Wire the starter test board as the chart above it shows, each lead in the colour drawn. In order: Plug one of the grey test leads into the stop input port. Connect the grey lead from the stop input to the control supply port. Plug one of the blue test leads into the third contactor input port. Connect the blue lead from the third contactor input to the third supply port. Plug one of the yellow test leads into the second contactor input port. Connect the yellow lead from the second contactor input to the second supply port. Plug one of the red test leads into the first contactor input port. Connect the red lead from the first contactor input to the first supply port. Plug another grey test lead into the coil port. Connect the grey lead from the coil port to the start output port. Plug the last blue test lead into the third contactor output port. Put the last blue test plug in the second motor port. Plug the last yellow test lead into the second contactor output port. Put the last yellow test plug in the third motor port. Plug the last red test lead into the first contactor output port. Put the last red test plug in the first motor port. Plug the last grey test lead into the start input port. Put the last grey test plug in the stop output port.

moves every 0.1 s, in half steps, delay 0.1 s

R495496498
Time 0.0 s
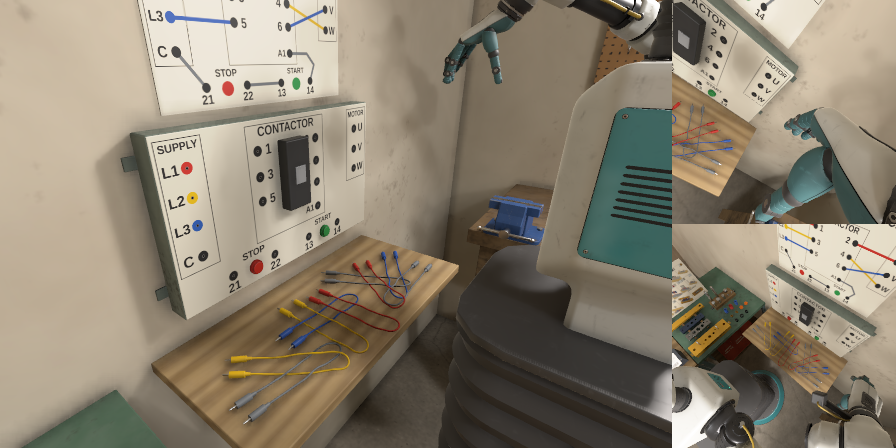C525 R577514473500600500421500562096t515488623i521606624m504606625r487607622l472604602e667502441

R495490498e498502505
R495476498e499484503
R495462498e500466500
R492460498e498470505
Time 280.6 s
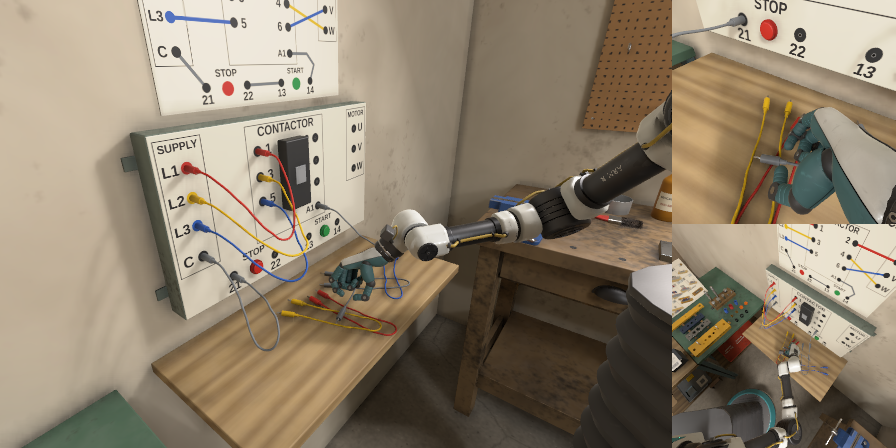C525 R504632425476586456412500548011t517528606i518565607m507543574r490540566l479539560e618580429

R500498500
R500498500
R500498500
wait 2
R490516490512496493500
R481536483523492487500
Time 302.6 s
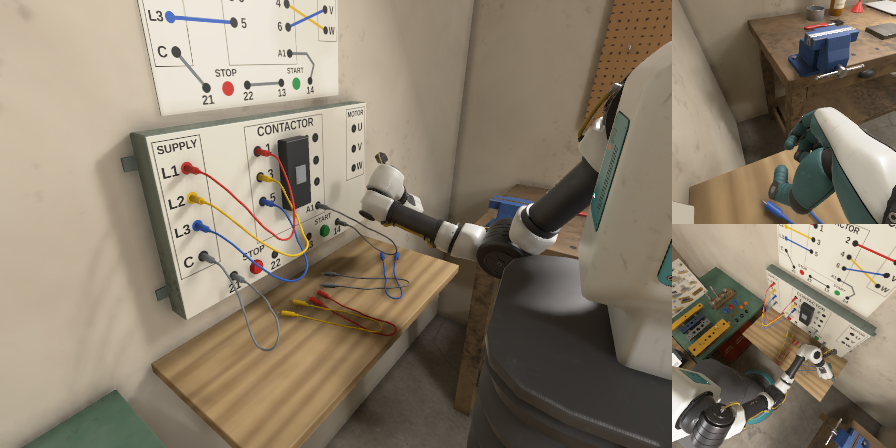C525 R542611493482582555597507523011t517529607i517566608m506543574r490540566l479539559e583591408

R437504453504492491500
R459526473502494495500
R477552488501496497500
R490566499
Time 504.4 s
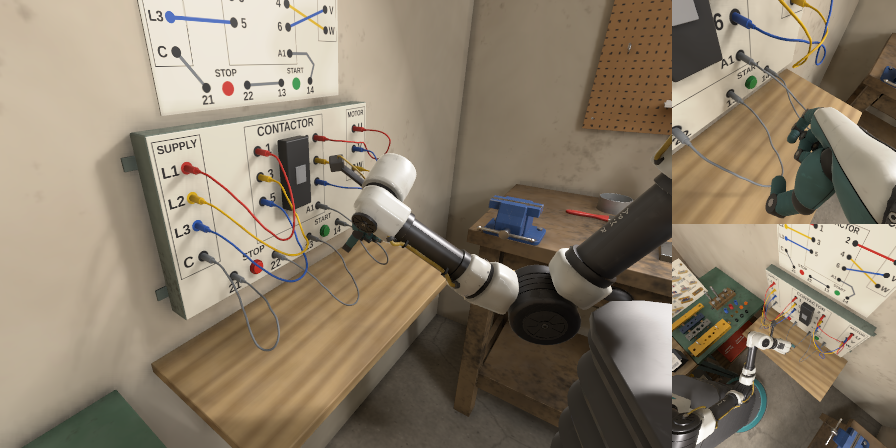C525 R507595423458590507533508594029t516517607i516577608m506544574r490540566l479539560e579593367

R553498495524476477500
R551498496524478477500
R547496498524478477500
R546496499525478475500
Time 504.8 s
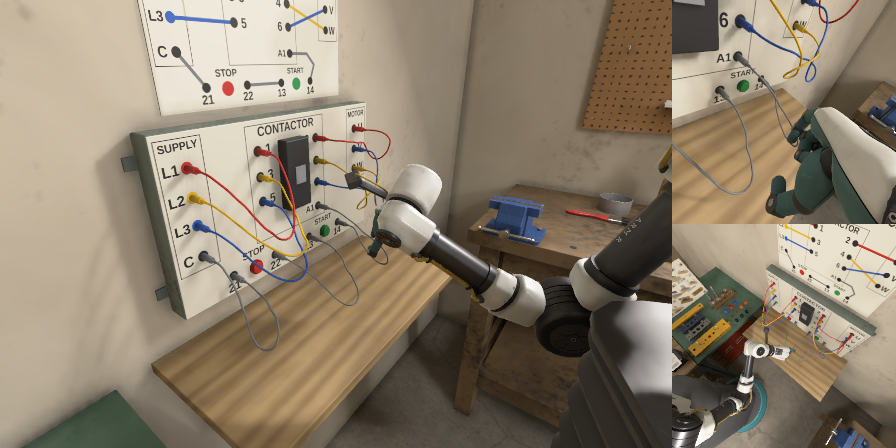C525 R518596423471594517516488598029t516517607i516577608m506544574r490540566l479539560e589598364

R544494500525480475500
R541494500524482473500
R538494499524482473500
R535494501524482473500
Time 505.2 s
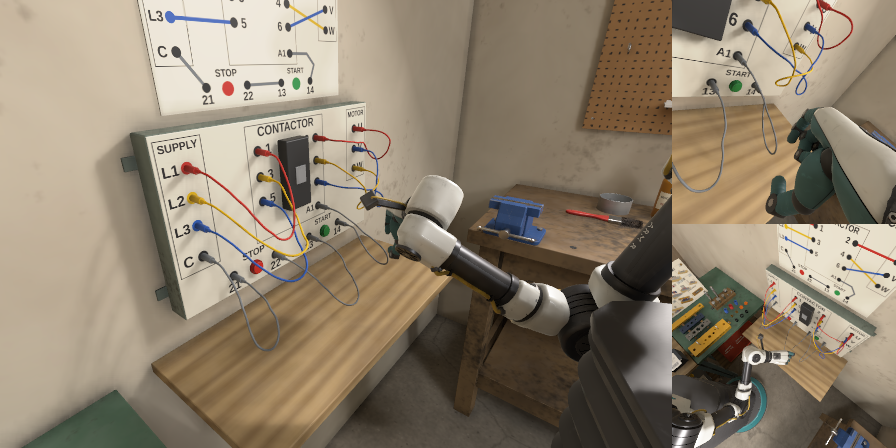C525 R527595424485594529499470595029t516517607i516577608m506544574r490540566l479539560e597600362

R535494501524482473500
R533492502521482472500
R531492503523484471500
R527490503523484471500
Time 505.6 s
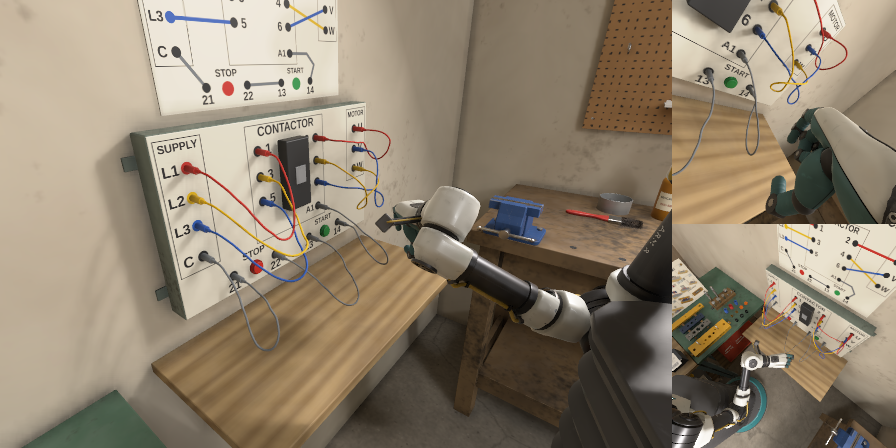C525 R535594425498590543480458588029t516517607i516577608m506544574r490540566l479539560e605601361

R524490502522484469500
R524490502522484469500
R523492503522486469500
R518492504522486469500
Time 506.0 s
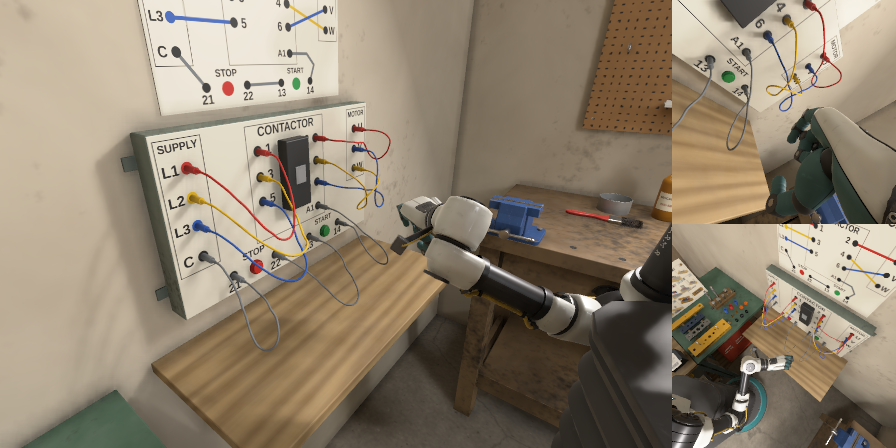C525 R541592427511582557461451578029t516517607i516577608m506544574r490540566l479539560e611602360

R515490503522486469500
R514490501521486468500
R514492501521488468500
R513492502521488468500
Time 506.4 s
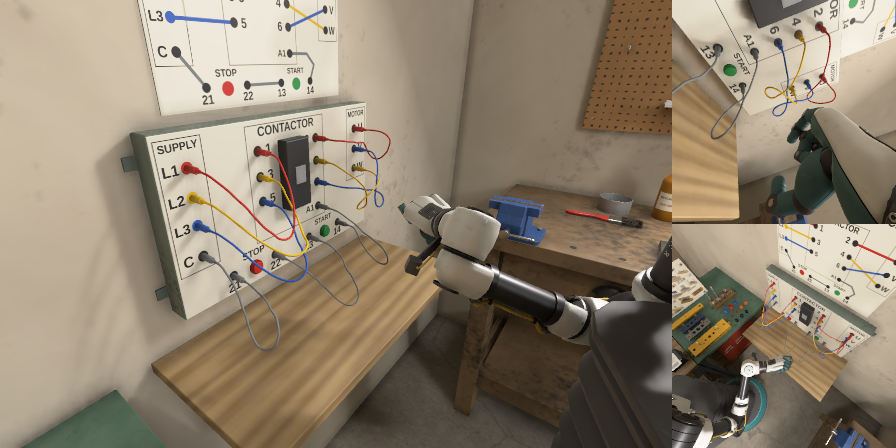C525 R545590428522569569443451566029t516517607i516577608m506544574r490540566l479539560e617602360

R510494501521488468500
R508494502521486468500
R507494501521486468500
R507492501521488468500
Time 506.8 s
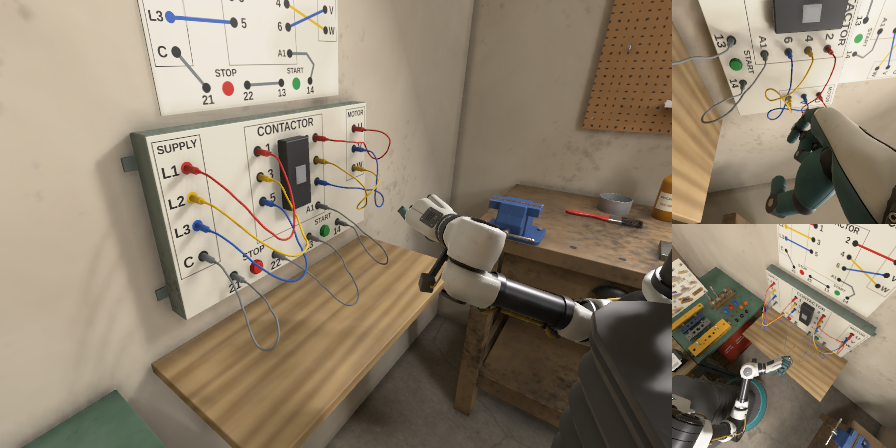C525 R547589429529552580427457554029t516517607i516577608m506544574r490540566l479539560e622601360

R504494500521490468500
R503496501521488468500
R500496500520488466500
R500496500520488466500
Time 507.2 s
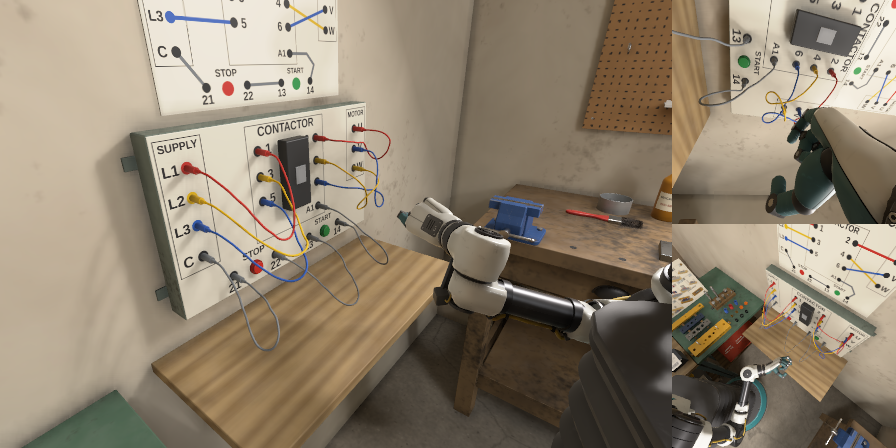C525 R548587430532533589415469542029t516517607i516577608m506544574r490540566l479539560e626600360

R499496498520490466500
R499498498520490466500
R497498499519490469500
R496500498519488469500
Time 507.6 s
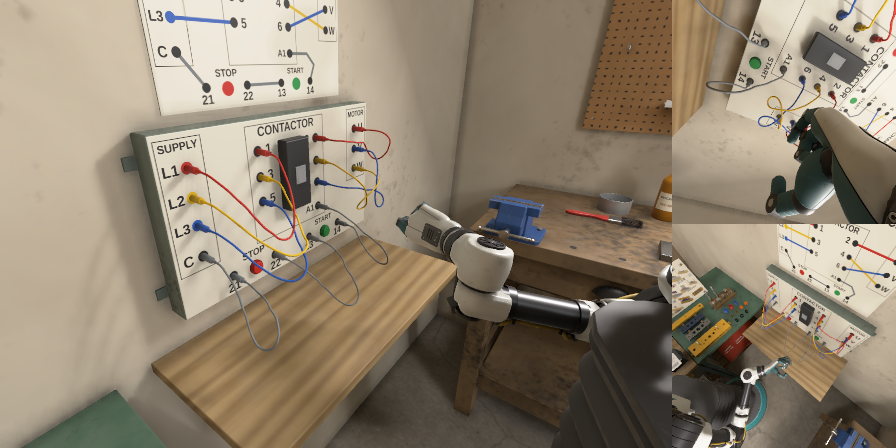C525 R548586430531513594407485533029t516517607i516577608m506544574r490540566l479539560e630600361

R496502498520488466500
R496502498520490466500
R496502498520490466500
R495504496520490466500
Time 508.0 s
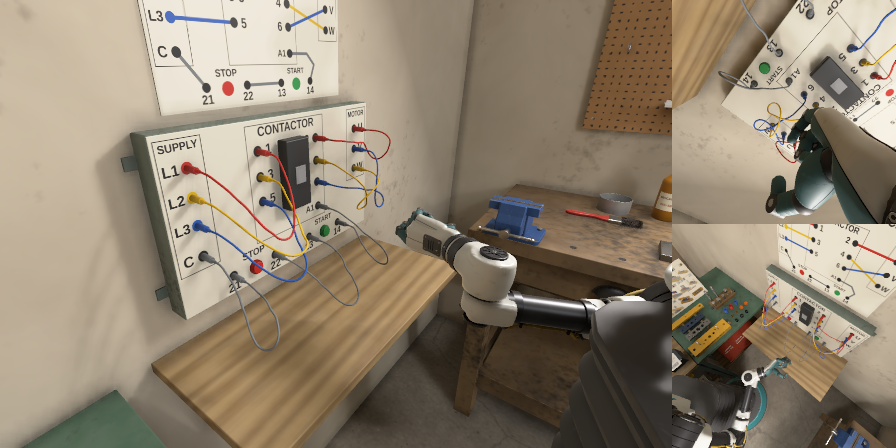C525 R548586430524494597403503525029t516517607i516577608m506544574r490540566l479539560e634598363

R495504496520490466500
R494504497521490468500
R493506495520490466500
R494506497520490466500
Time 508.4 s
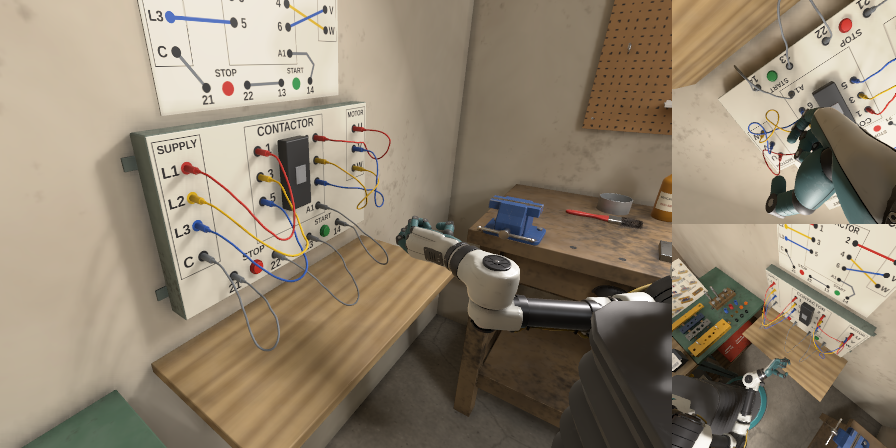C525 R546587430514475596405523520029t516517607i516577608m506544574r490540566l479539560e638597364

R495508496520490466500
R494510494521490468500
R494510494521490468500
R494510494520490466500
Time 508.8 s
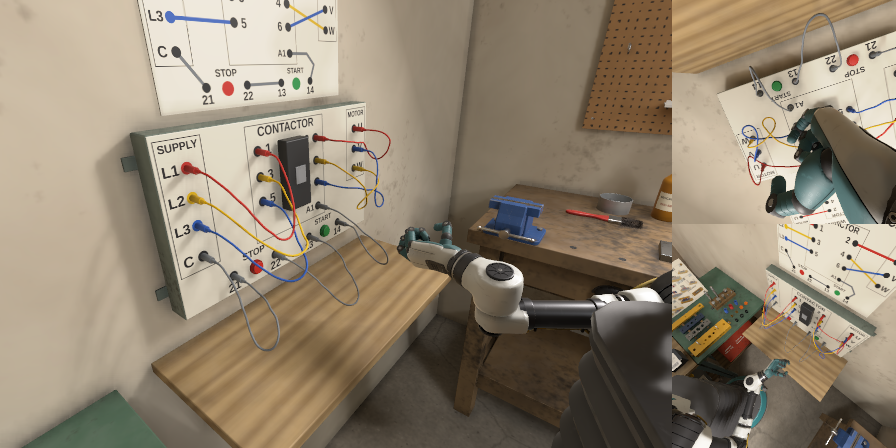C525 R545588429500460592411542518029t516517607i516577608m506544574r490540566l479539560e641595366

R495510496520490466500
R494510494521490468500
R496512493522490467500
R496514493522490467500
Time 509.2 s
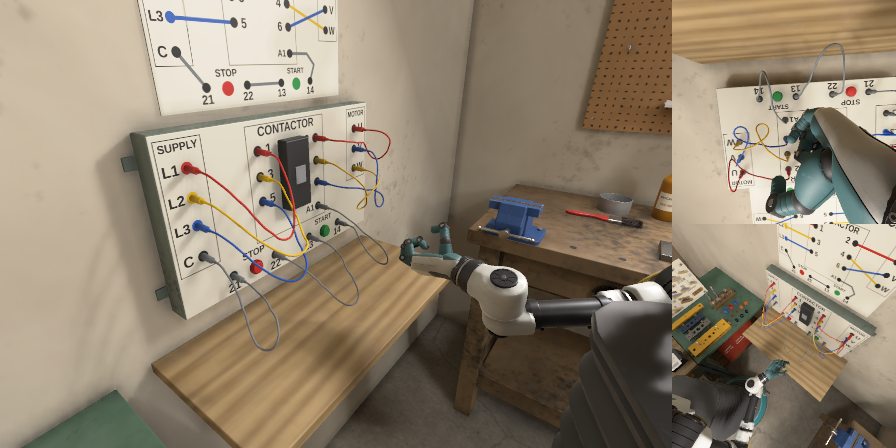C525 R544590428483450585422559520029t516517607i516577608m506544574r490540566l479539560e645593369

R497514495522490467500
R497514495521490468500
R498510497516492475500
R496504498508494486500
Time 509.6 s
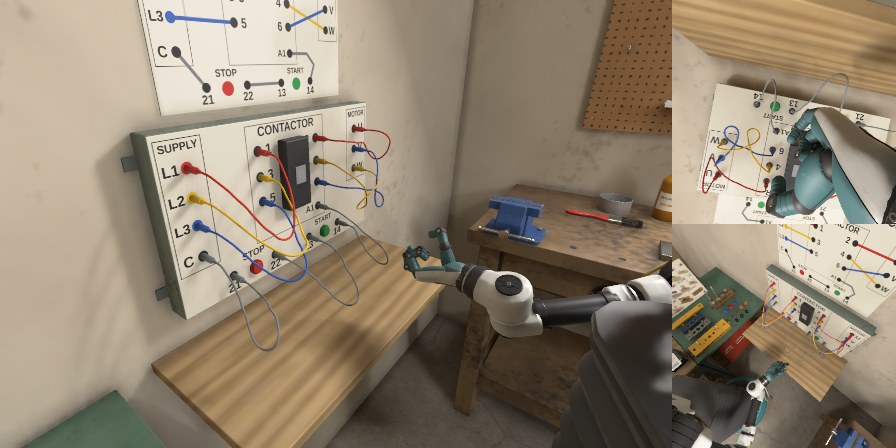C525 R543593427466443575435572525029t516517607i516577608m506544574r490540566l479539560e648590372

hold
hold
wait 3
R496498500
hold
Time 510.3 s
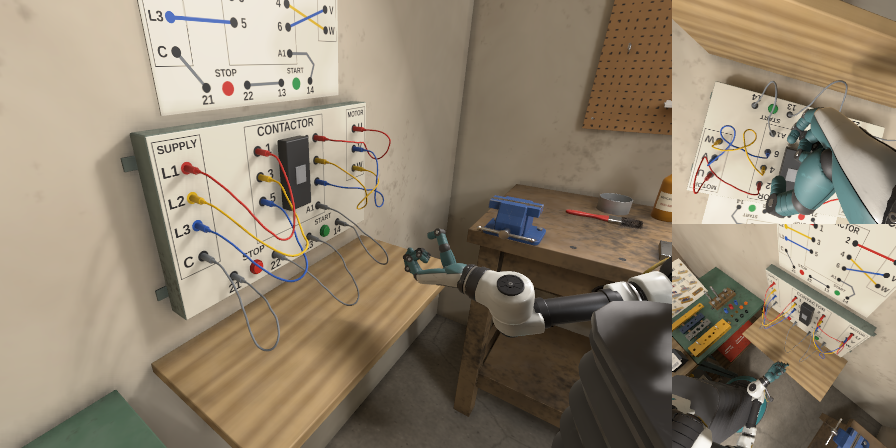C525 R543594427462443573438574525029t516517607i516577608m506544574r490540566l479539560e649589373

hold
R496498498
hold
hold
R498504497509496488500
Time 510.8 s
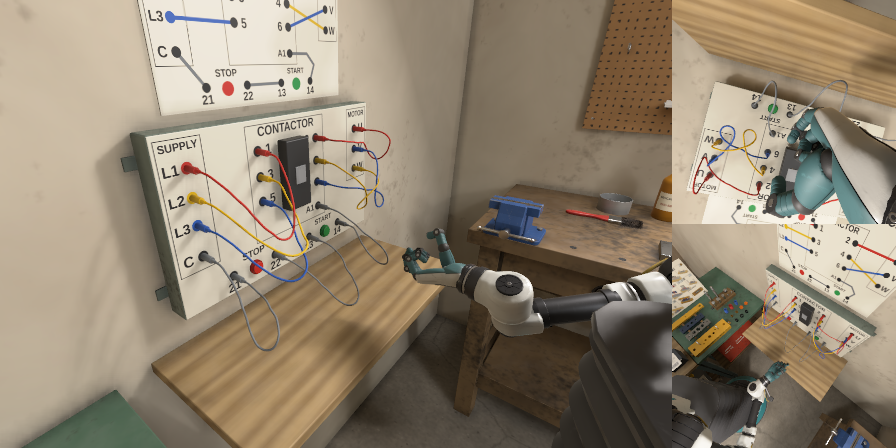C525 R542594427462443573438574525029t516517607i516577608m506544574r490540566l479539560e649589373

R500512496518492476500
R502516495523490468500
R502514495523490468500
R502514492523488468500
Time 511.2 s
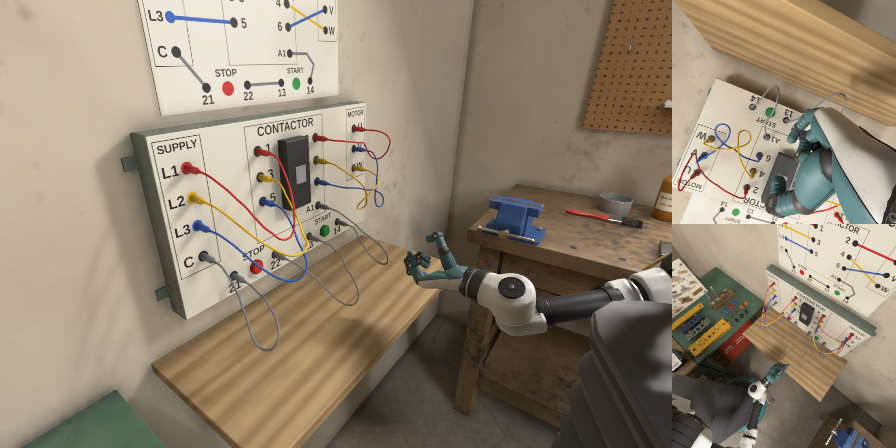C525 R542596426454442567445578529029t516517607i516577608m506544574r490540566l479539560e651587375

R502514492523488468500
R503514494523488468500
R503512494523488468500
R503512494524488470500
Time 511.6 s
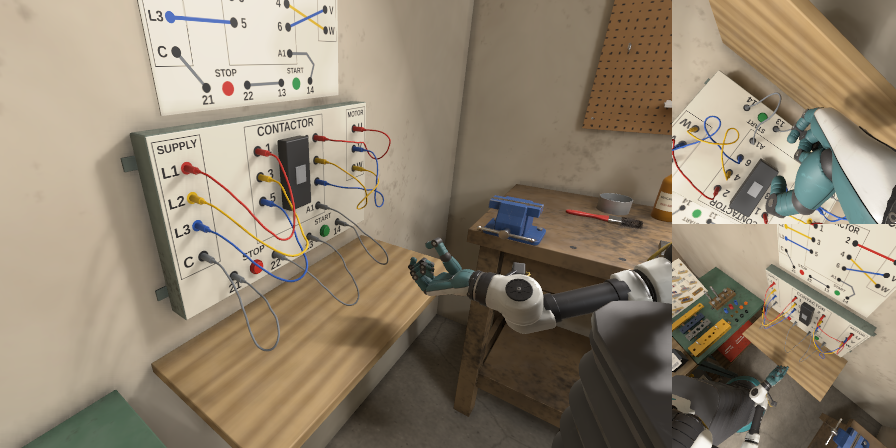C525 R542599424435445552462583540029t516517607i516577608m506544574r490540566l479539560e654583379

R504512491524488470500
R504510491524488470500
R506508490524486470500
R507508489525486472500
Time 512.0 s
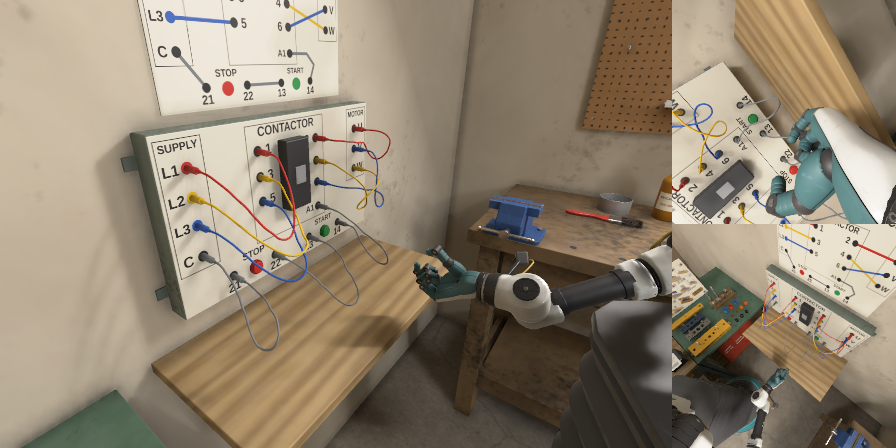C525 R543603422420453537475582551029t516517607i516577608m506544574r490540566l479539560e658578383

R507508489525486472500
R507508487525486472500
R507504487526484474500
R507504484526484474500
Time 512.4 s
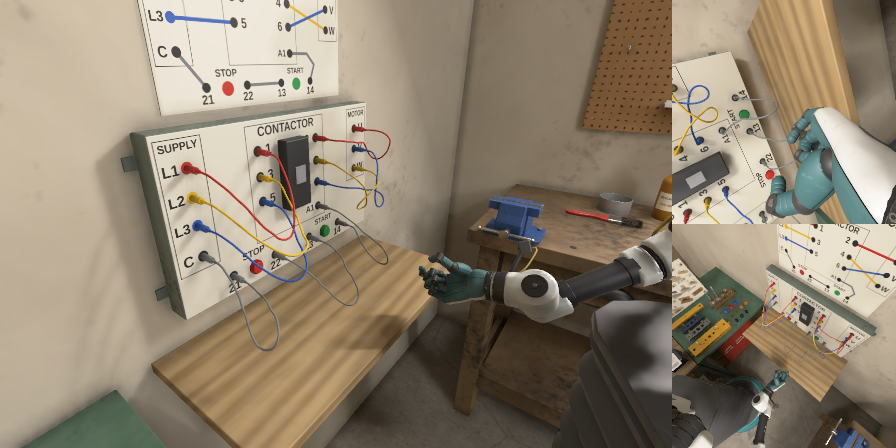C525 R545605420409465521485576563029t516517607i516577608m506544574r490540566l479539560e660572388

R506502483526484474500
R507502480526482474500
R507500480526482476500
R508498477526482476500
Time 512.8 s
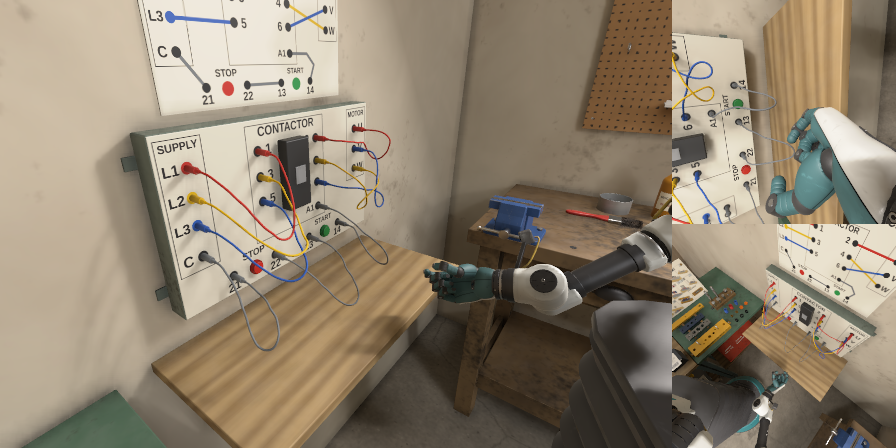C525 R546607416402480505491566575029t516517607i516577608m506544574r490540566l479539560e662565394

R508496473526480476500
R507494468526480476500
R504494470525480479500
R501496481515488487500
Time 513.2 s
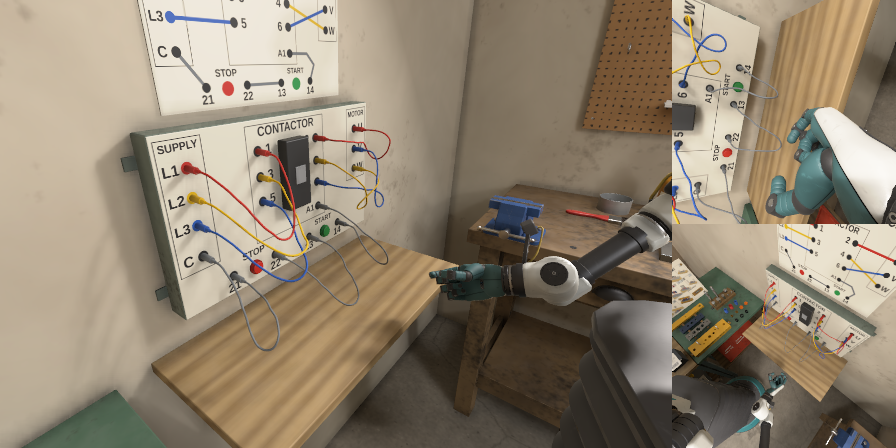C525 R548607411401495491490555583029t516517607i516577608m506544574r490540566l479539560e663556400

R500498491
R498498497502500499500
hold
hold
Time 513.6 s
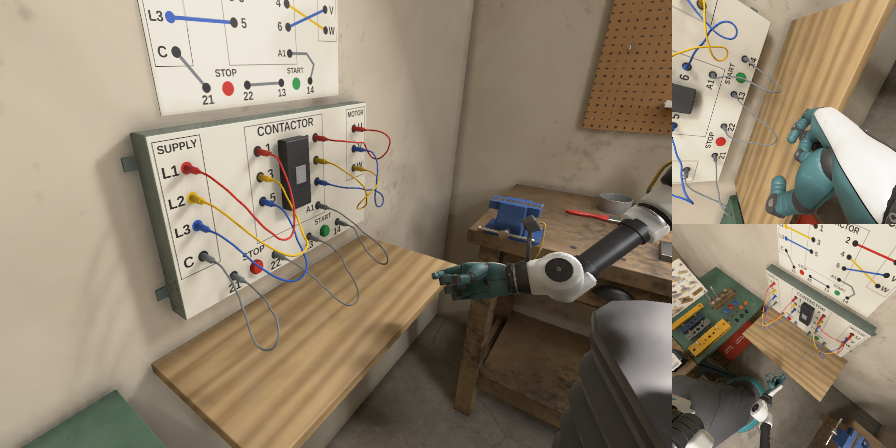C525 R549607408401504484488547587029t516517607i516577608m506544574r490540566l479539560e662553403

R496498498
hold
hold
hold
hold
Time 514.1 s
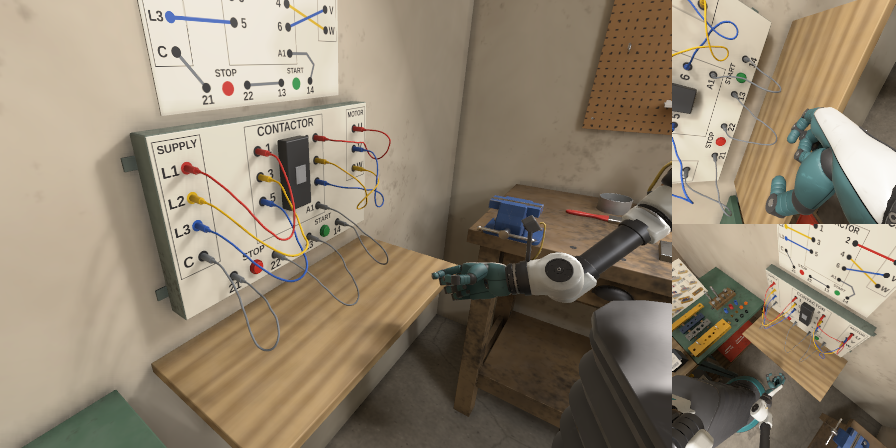C525 R549607408401504484488547587029t516517607i516577608m506544574r490540566l479539560e663553402

hold
hold
hold
hold
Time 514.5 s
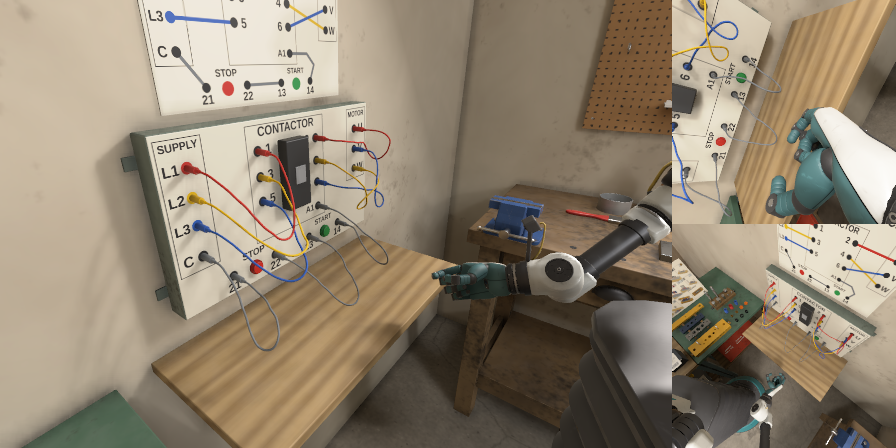C525 R549607408401504484488547587029t516517607i516577608m506544574r490540566l479539560e662553402

hold
hold
hold
hold
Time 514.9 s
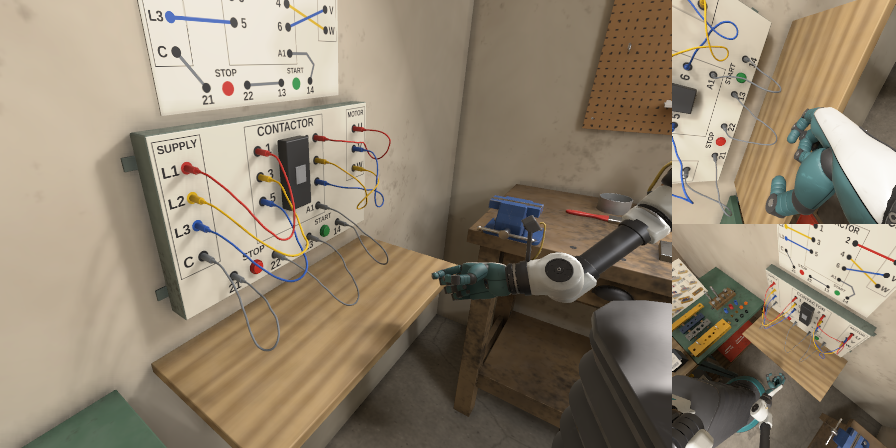C525 R549607408401504484488547587029t516517607i516577608m506544574r490540566l479539560e662553402

done
